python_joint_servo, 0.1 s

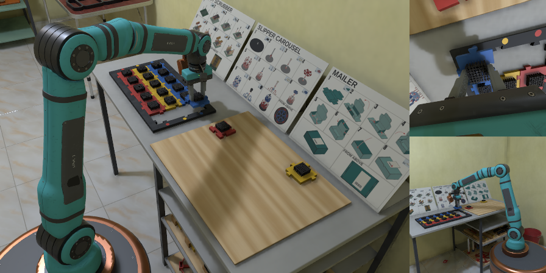R joints -13 10 103 0 67 -66, 722 145 80, 0 -1 -100, -98 19 0, 41. Camera -84 -807 893, 51 58 -63, 76 -66 2
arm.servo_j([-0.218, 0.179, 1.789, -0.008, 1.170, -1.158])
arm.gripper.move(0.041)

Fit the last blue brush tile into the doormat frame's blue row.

arm.servo_j([-0.244, 0.202, 1.804, -0.002, 1.130, -1.137])
arm.gripper.move(0.031)
